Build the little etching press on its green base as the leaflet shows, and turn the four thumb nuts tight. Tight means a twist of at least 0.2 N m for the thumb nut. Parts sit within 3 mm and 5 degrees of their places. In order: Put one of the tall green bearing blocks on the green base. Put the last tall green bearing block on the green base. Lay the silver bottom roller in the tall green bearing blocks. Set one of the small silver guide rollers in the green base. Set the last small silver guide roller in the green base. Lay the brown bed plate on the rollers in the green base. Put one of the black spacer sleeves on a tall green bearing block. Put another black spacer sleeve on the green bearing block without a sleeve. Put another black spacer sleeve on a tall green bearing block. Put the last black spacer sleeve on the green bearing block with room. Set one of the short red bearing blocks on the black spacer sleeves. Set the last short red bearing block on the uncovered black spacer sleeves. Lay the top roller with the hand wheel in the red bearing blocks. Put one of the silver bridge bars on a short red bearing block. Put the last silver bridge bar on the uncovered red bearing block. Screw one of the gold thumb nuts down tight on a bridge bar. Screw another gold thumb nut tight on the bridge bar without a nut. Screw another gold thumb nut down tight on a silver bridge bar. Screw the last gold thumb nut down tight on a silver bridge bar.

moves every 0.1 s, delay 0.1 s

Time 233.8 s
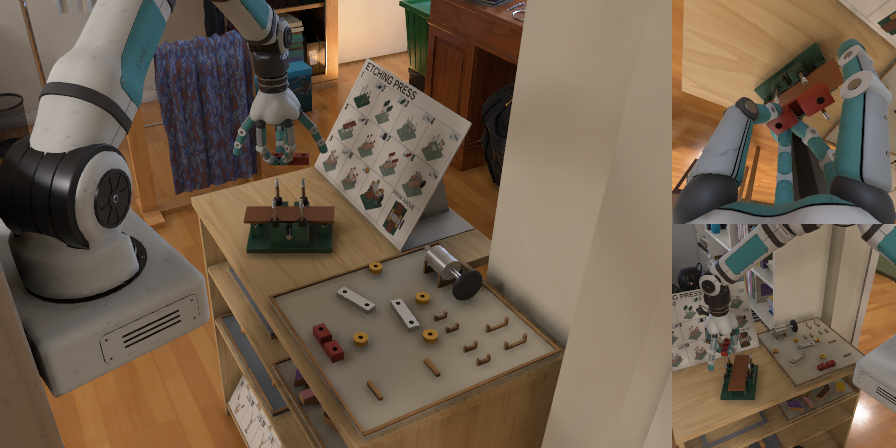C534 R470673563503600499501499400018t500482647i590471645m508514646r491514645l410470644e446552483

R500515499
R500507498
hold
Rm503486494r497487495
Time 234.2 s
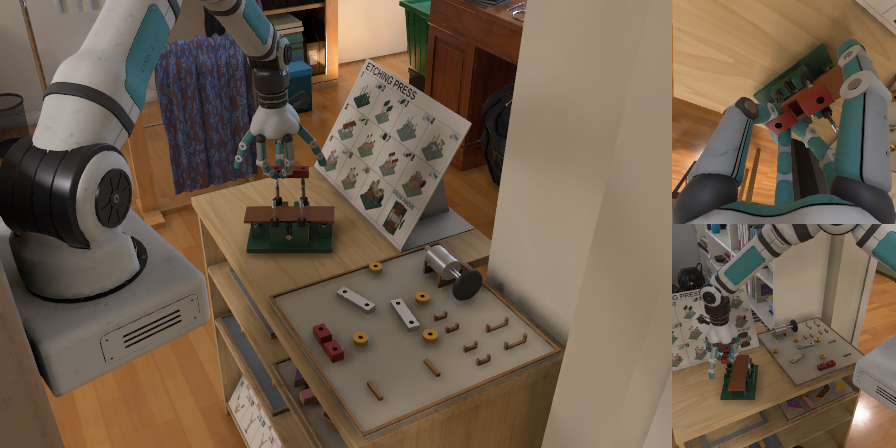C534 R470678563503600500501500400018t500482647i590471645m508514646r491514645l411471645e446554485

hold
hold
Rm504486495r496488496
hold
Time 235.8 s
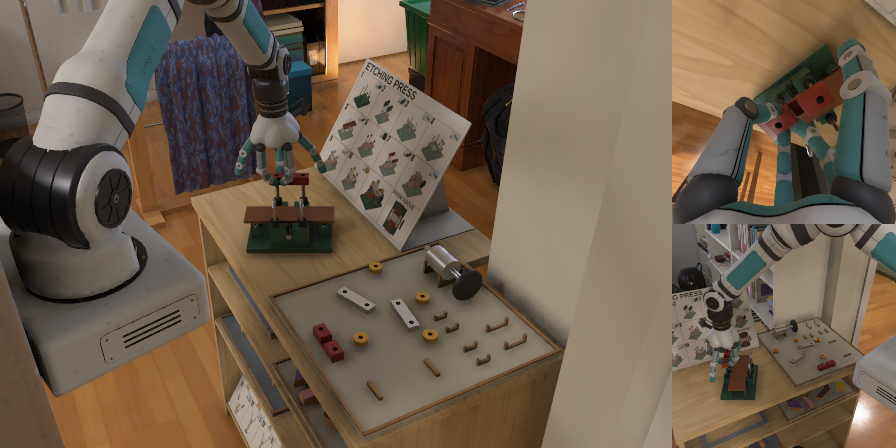C534 R470683563503600502500502400019t500481647i590471645m510513646r490514645l411471645e446555485

R499505499
R500503498
R502500498
hold
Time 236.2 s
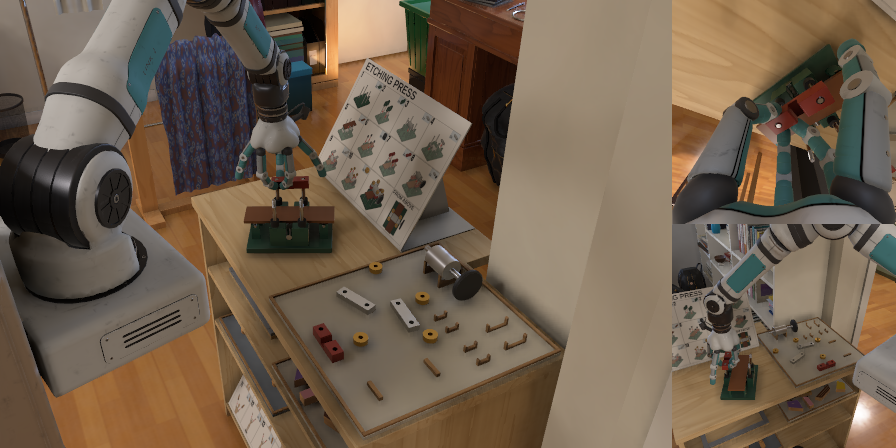C534 R470685563503600502500502400019t500481647i590471645m510513646r490514646l411471645e447556486

R500499497
R498499497
R497498499
R498498500
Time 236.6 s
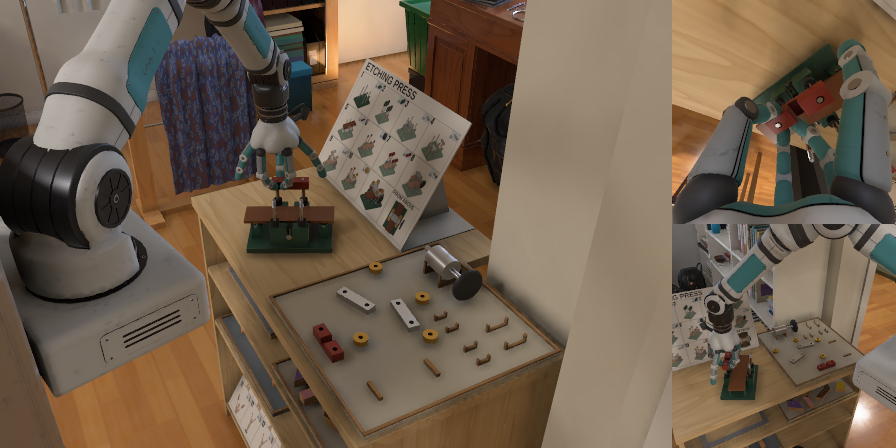C534 R470685563503600502500502400019t500481647i590471645m510513646r490513645l411471645e446556486

R500498501
R501499501
R501499499
R501500498
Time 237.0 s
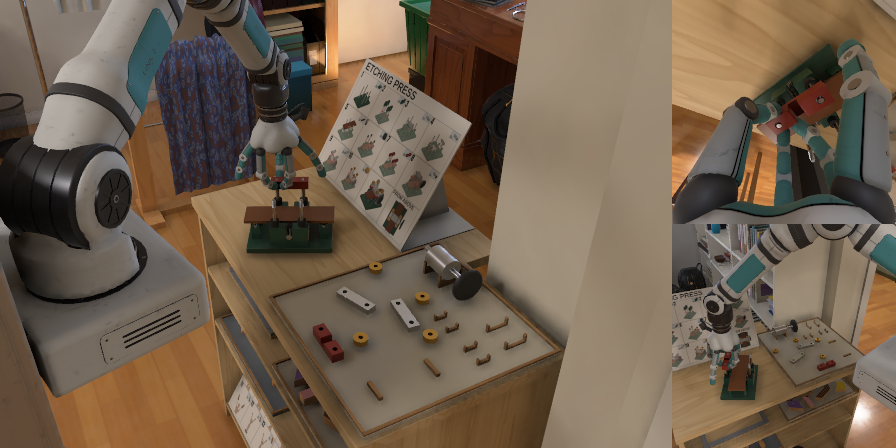C534 R470685563503600502500502400019t500481647i590471645m510513646r489514646l411471645e447557486

R500503498
R500505498
R500504499
R500504499
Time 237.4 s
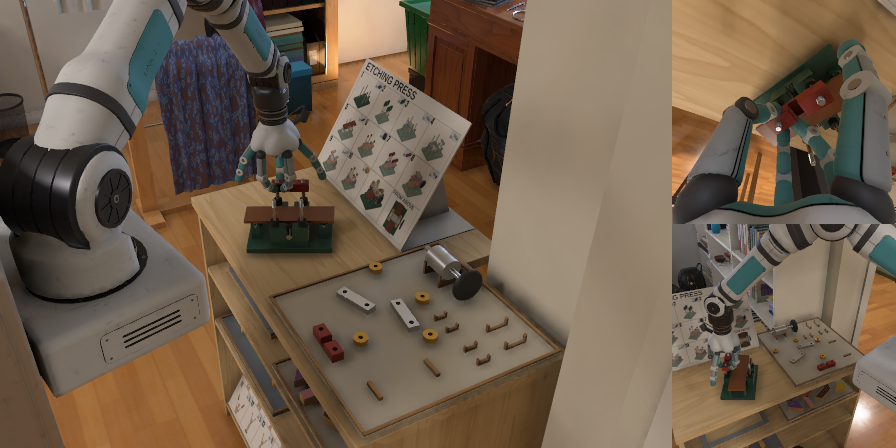C534 R470687563503600502500502400019t500481647i590471645m510513646r489513646l411471645e447557487

R500504498t500520488m504487496r496488496
R500505498
R500504499
R500504499
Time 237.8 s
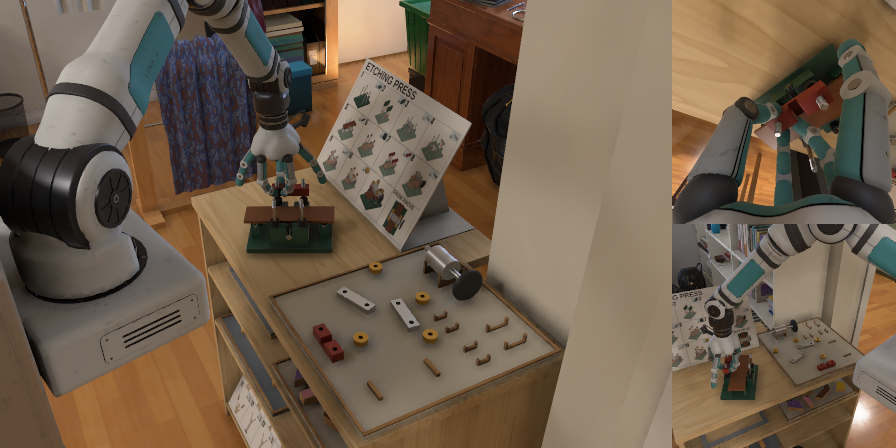C534 R470690563503600502500502400020t500481647i590471645m511514646r489514646l411471645e447559488

R500504499
R500505498
R500504499
R500503499
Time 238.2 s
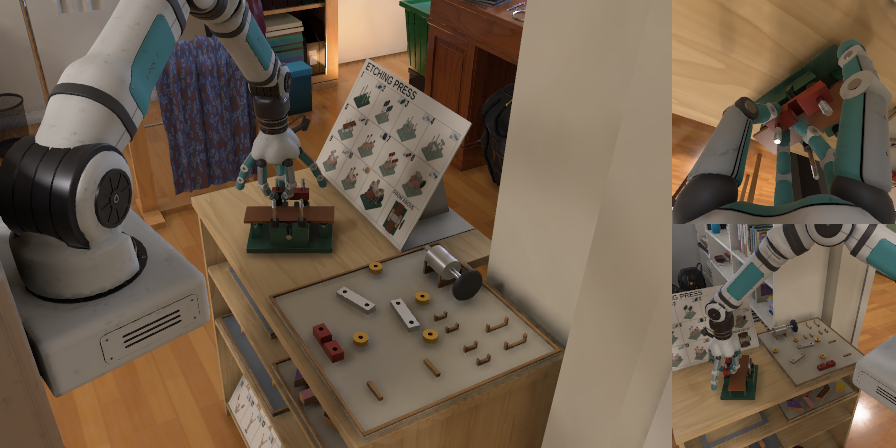C534 R470692563503600502500502400020t500481647i590471645m511514646r489514646l411471645e447561489

R500501499501500499500
hold
hold
Rt500515491m499493496r501494497
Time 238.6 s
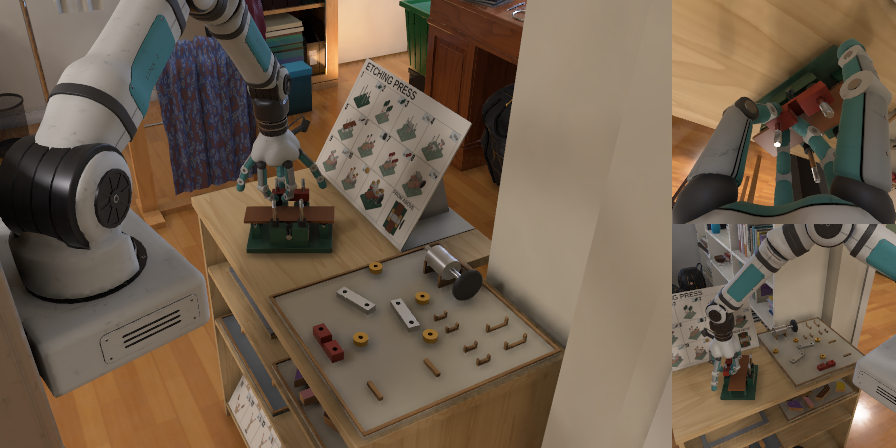C534 R470692563504600503500503400020t500481647i590471645m511514646r489514646l411471645e447561489

Rt500505497m501497499r499497499
Rt500499500m501500500r499500500
Rm501500500r499500500
Rt500499500
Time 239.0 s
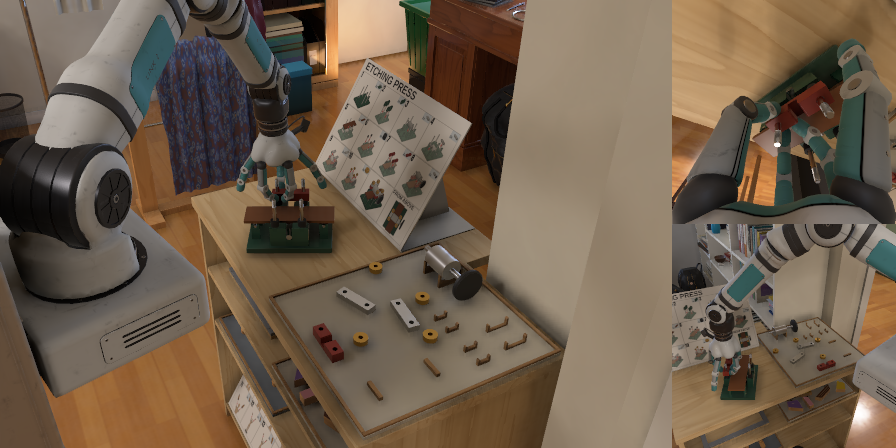C534 R470693563504600503500503400023t500479647i590471645m511515646r489515646l411471645e447561489

Rm502501500r499501500
Rt500498500m503502500r497502500
Rt500494499i508498496m506506500r495506500l492497496
Ri513496492m504506500l487496492
Rt500497499i518494488m502504500l487496492
Ri513496491r499502501l487496491
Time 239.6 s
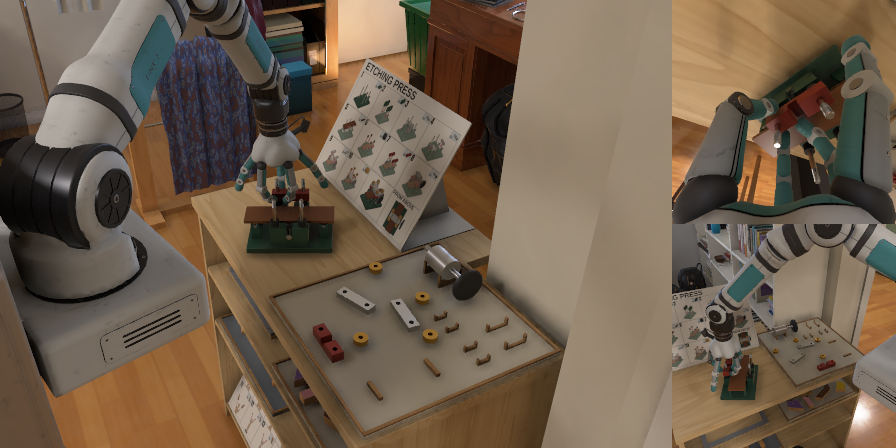C534 R470693563504600503500503400035t500474646i598468641m516520646r485520646l403469641e447561489

R500498499i510497492l489496492
R500496499i507498494l491497493
R500490499l494498495
R499483498
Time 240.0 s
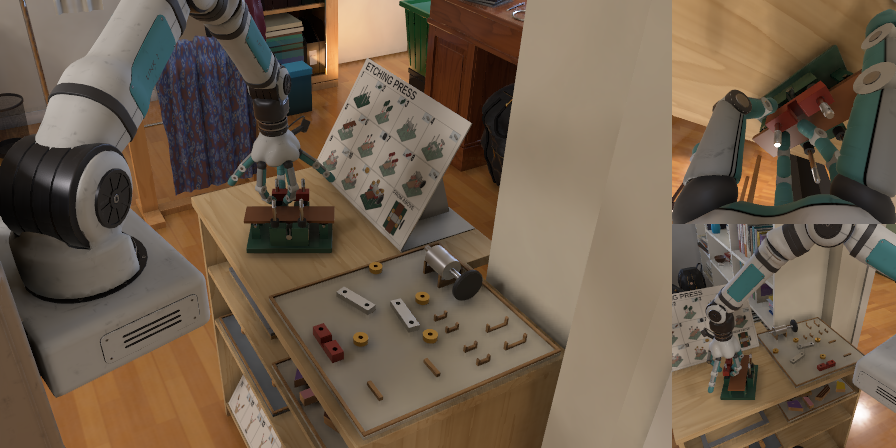C534 R470692563504600503500503400037t500474646i610464632m516521646r484521647l391465633e447560489

R500473498l498499498
R501466495
R504470484500496500500
R508481471499492500500
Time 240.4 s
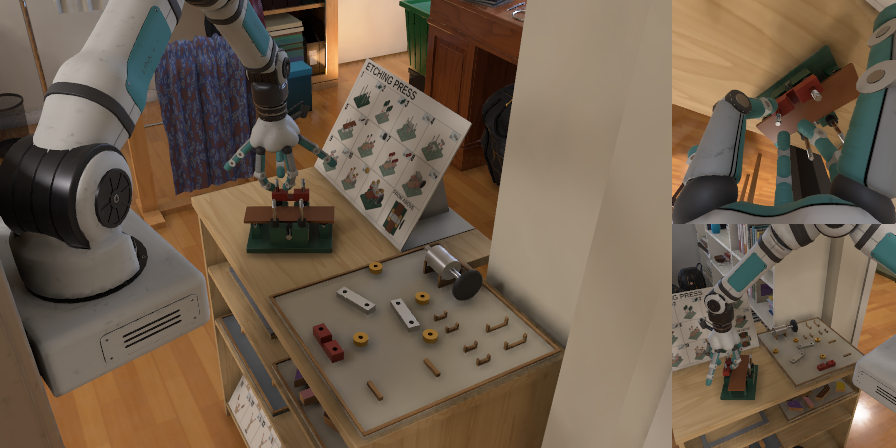C534 R470680562504600503501503400036t500474646i612464629m516521646r484521647l388463630e446551483

R512492459499483500500
R515498452499475500500
R515503449498470500500
R515505449498468500500
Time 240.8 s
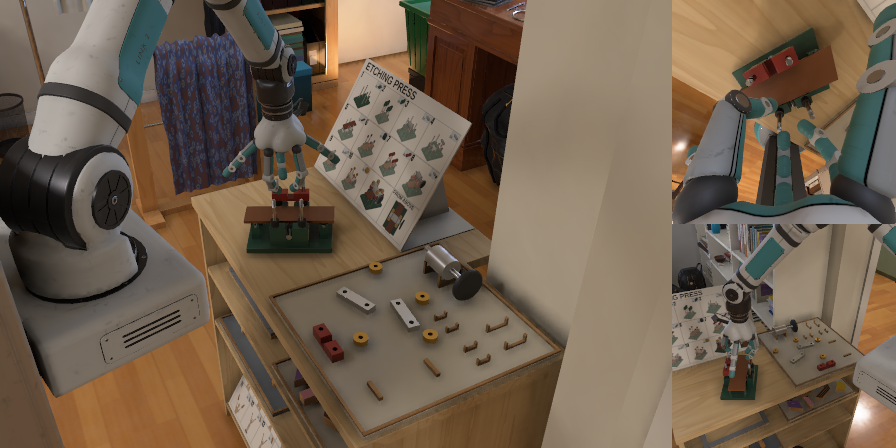C534 R476678544503600503529502404036t500474646i612464629m516521646r484521647l387463629e449542474

R515506449498467500500
R515505449499467500500
R515505449499468500500
R515506449498468500500
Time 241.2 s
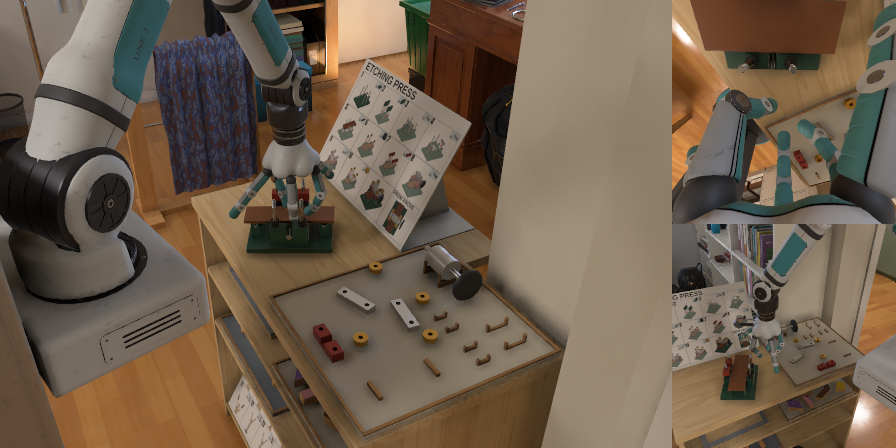C534 R482681523502600502570501429036t500474646i612464629m516521646r484521647l387463629e453536465

R515506449498467500500
R515506449499467500500
R514506449499467500500
R514505449499467500500
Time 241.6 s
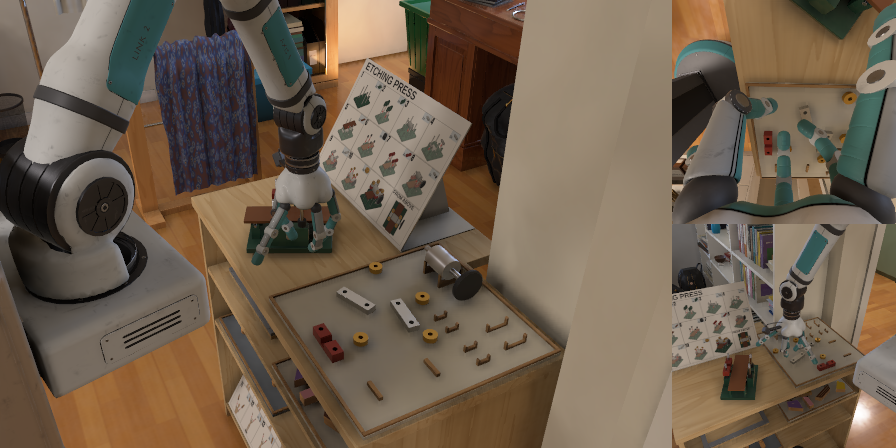C534 R487683504501600502593500464036t500474646i612464629m516521646r484521647l387463629e457533459

R515505449499467500500
R515506449499468500500
R515508449499468500500
R515510450499470499500
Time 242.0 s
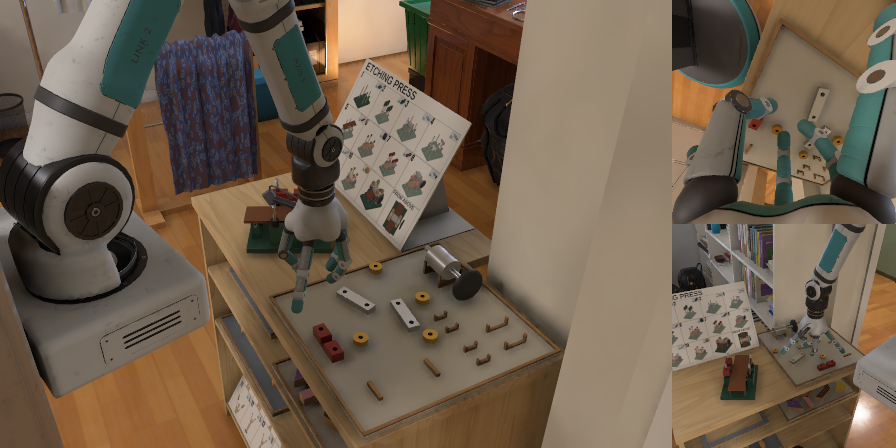C534 R494686480500600501598500517036t500474646i612464629m516521646r484521647l387463629e464531449

R513515455499478499500
R510520464499487500500
R506523478499494500500
R502522491
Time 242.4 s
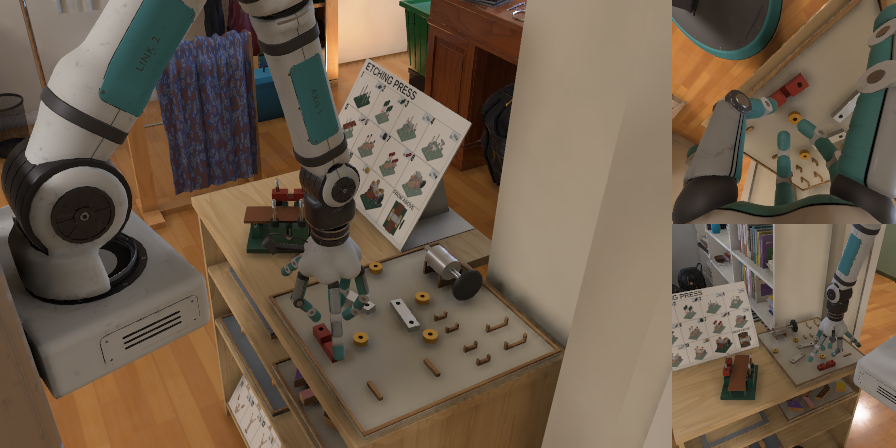C534 R499694463499600500590500544036t500474646i612464629m516521646r484521647l387463629e474535445

R500514498
hold
hold
hold
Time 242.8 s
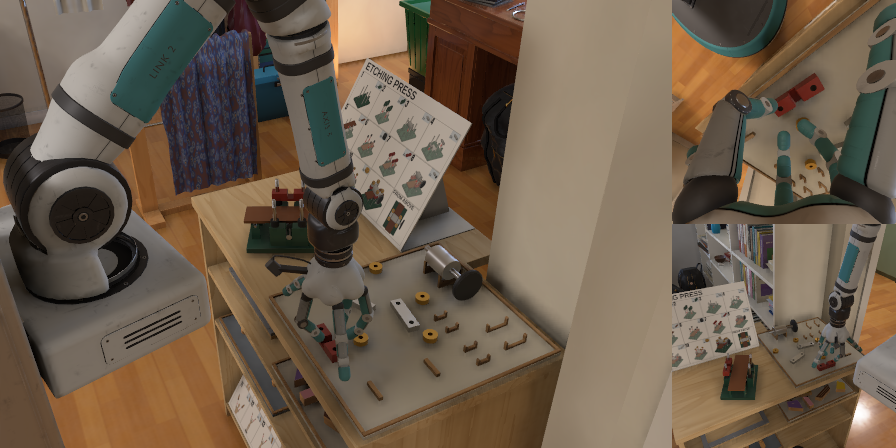C534 R500699462500600500589500545036t500474646i612464629m516521646r484521647l387463629e476538447

hold
hold
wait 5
R500504500
R500509500
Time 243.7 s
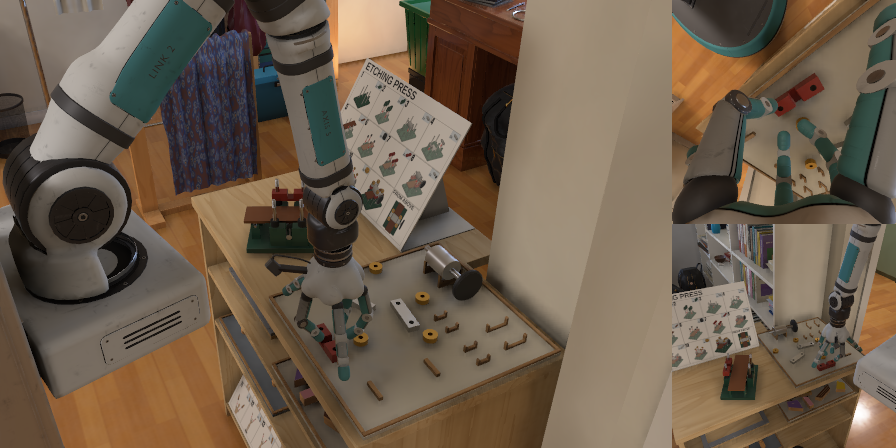C534 R500699462500600500590500545036t500474646i612464629m516521646r484521647l387463629e477539447

R500515500
R500519500
R499518499
R500514499
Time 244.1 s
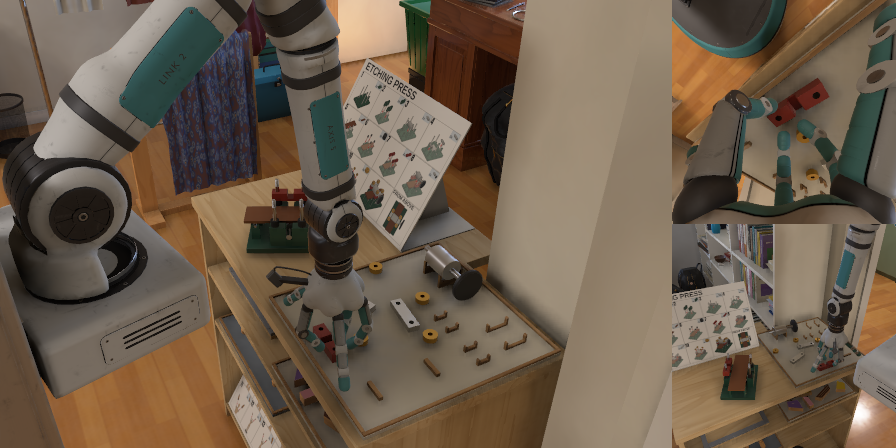C534 R500707463500600500589500545036t500474646i612464629m516521646r484521647l387463629e481545450

R500507499
hold
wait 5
Rt500502501m498498501r502497500
Rt500504501m497497501r503496500
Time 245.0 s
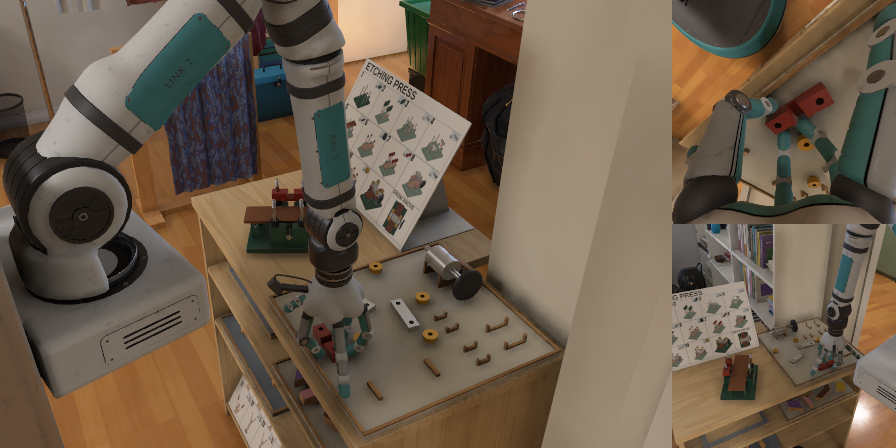C534 R500709463500600500589500545036t500474646i612464629m515521647r484521647l387463629e483546451

Rt500504500m497496500r503496500
Rt500506500m496495500r504496500
Rt500506500m496495500r504496500
Rt500505500m497495500r503495500
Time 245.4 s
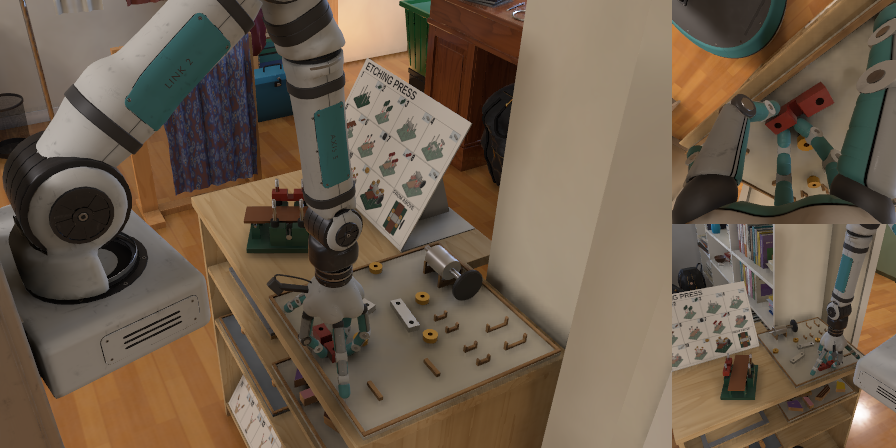C534 R500709463500600500589500545025t500479647i612464629m512517647r488517647l387463629e483546451

Rt500500499r503495499
Rt500505497m497495497r502496497
Rt500512494i496501504m494491494r505492495l504501504
Rt500518490i494502505m492488491r507490492l506502505
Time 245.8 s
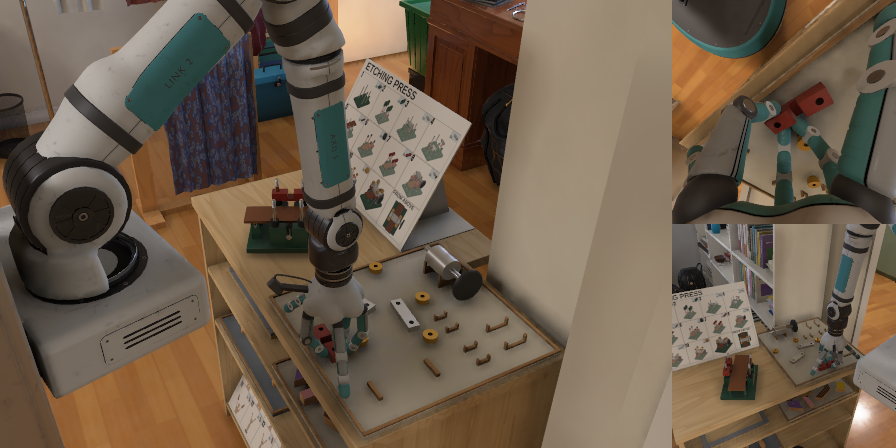C534 R500709463500600500589500545020t500480647i612464630m510514647r490514646l388463630e483546451

R500496499t500518490r507489493l506502505
R500491499i494502505m494488492l506502505
R499483502501499500500i494502505m495487493r504489494l506502505
R497476508501498500500i494502504m496487493l506502505
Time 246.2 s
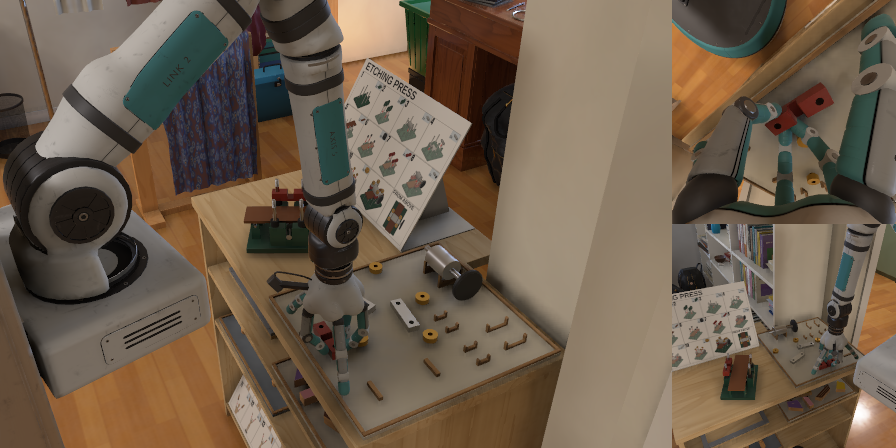C534 R500705463500600500589500545018t500482646i605466636m508514646r492514645l395466636e480543450

R495472520500494500500i494502504l506502504
R492472533500488501500i494502504r503488494l505502503
R489475543500482501500i493502504m496487493
R488478548500479501500i493502504m497487493l505502503
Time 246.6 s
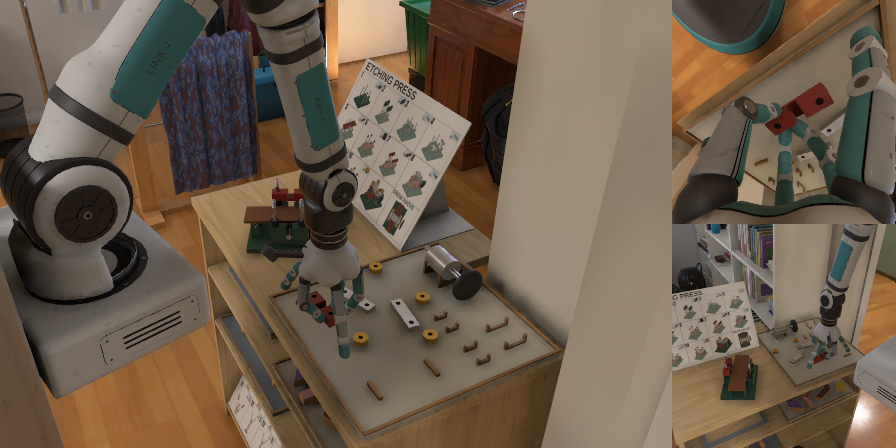C534 R497694476500600500581500559018t500481646i597468641m508514646r492514645l402468641e470536452

R487479550500478501500r503488494l506502503
R488479550501477501500i495502502m497486493r502488494
R488480550501477501500
R488480550501477501500i497501501m498486493l504501502
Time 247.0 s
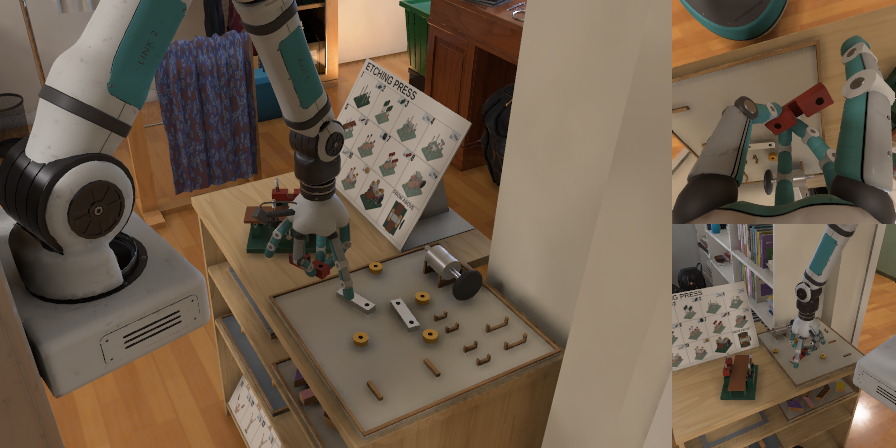C534 R492686495499600500560501580018t500481646i591470644m508514646r492514645l407470643e463535456

R487480550501478501500
R488480550501478501500
R488480550501477501500
R488480550501477501500r501487494
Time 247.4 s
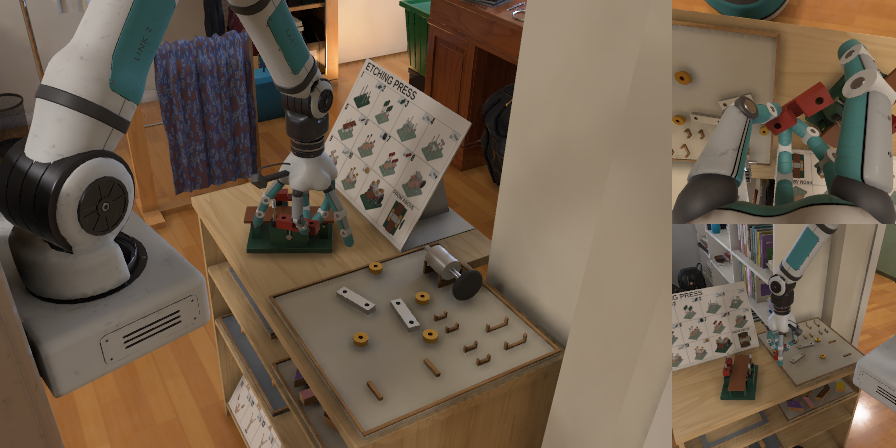C534 R487678517498600499530501595018t500481647i590471645m509514646r492514645l410471645e456535462

R488482548501480501500
R489487544501484501500
R491494536501489500500t500518490m499486494r500487495
R493503526501494500500
